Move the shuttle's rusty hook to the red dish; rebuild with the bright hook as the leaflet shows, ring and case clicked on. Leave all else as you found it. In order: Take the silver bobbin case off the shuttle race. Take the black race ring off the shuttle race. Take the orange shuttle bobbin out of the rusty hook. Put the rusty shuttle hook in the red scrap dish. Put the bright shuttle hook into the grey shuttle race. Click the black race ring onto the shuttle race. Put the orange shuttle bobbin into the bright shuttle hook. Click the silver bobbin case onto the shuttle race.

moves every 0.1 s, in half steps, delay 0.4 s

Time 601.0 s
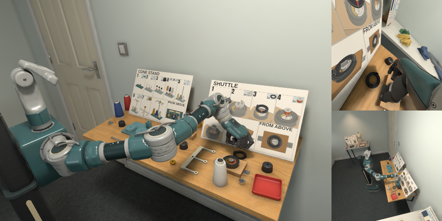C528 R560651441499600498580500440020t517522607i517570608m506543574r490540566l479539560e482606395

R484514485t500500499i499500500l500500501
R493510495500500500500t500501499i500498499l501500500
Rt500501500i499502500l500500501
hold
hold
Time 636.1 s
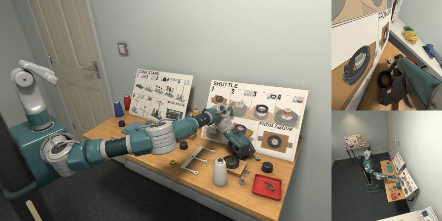C528 R565665446500600500580500440033t515514611i515579612m506543573r490540565l478539558e482606405

R489436491e495470488
R478422478m500500497r500501497l500501498e491458467
R457434454500498500500
R441464433
R439494428m500501498r500501499l500501499
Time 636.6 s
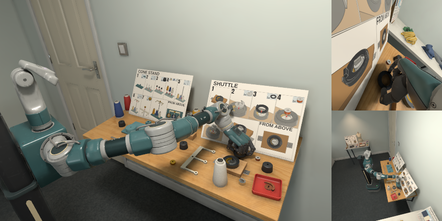C528 R565662446500600500580500440031t514515611i515579611m506544567r490540560l479540554e482604404

R446510441
R467516467
R485512487m500501499r500501499l500500499
R496506498
hold
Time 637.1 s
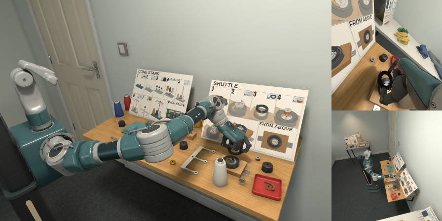C528 R554650433500600500580500440032t515515611i515579611m506544564r490541557l478541552e479598384

hold
hold
R496504498496500504500
R496510498491500507500
R496514500491500507500
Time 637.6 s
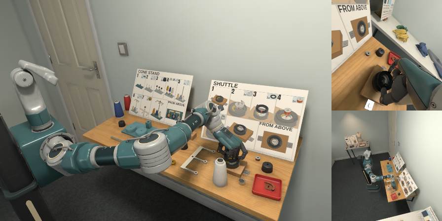C528 R550653429500600499580500440032t515515611i515579611m506545562r490542556l478542551e478599378

R496512500492502505500
R496508500
R498506500
R500504502
R500502502e501498506
R500502502502498500500e500496504
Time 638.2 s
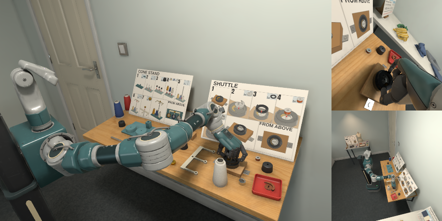C528 R550655428495600494580500440032t515515611i515579611m506545562r490542556l478542551e479600381

R500502502504498498500
R498504502506500495500
R494506503506500495500
R494512501504500496500
R496518498504500498500
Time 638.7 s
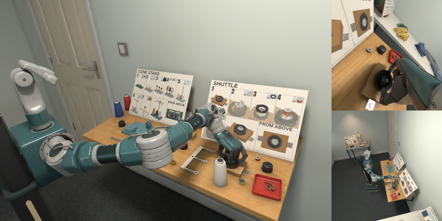C528 R550657429495600494580500440032t514515611i515579611m506545562r490542556l478541551e479599382

R496528498
R498536498
R498536498
R498532498
R498522498
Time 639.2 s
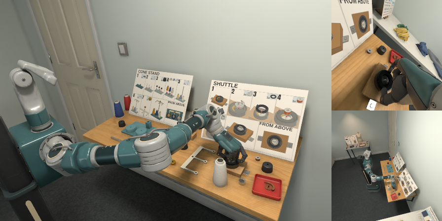C528 R550657429499600498580500440032t514515610i515579611m506545562r490542556l478541551e479600379

R498512500
R498502500
R498494500
R496492500
R496492500
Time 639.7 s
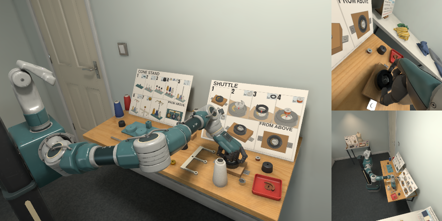C528 R550657429499600499580501440033t514515609i515580610m506545562r490542556l478542551e479601379

hold
hold
Rt502513498i502487497
Rt500500499i500499500
Rt500499502i500501502
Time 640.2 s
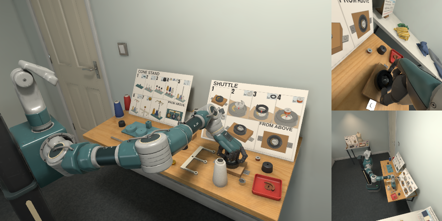C528 R550657429498600498580501440033t514515610i515579611m506545562r490542556l478541551e479600379

Rt499499502i500501503
Rt499499504i500501504
Rt498498505i500502505
Ri500503505
Rt499498504i500503505
Rt501498502i500504503
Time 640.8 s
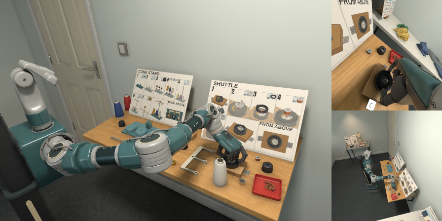C528 R550656429498600498580500440036t514513613i515582614m506545562r490542556l478541551e478600379

Ri500504503
R498508498i499505502
R498504498i500506502
R498498498
R496484500i500501499m500500501
R496474500i500499499
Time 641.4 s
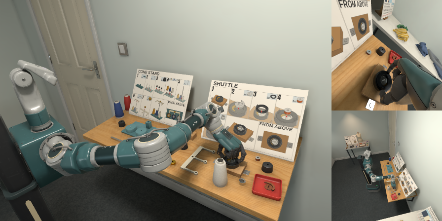C528 R550655429499600498580500440038t513510618i515581619m506545562r490542556l478541551e478600379

R496470500t501499499i500498498m500499505r500500503l501499504
R496476500i500499499m500498507r500499504l500499503
R496486500t501498500i500500499m500498508r500498507l501498506
Rm500500506l500499503
Rm500500504r500499504l500500503
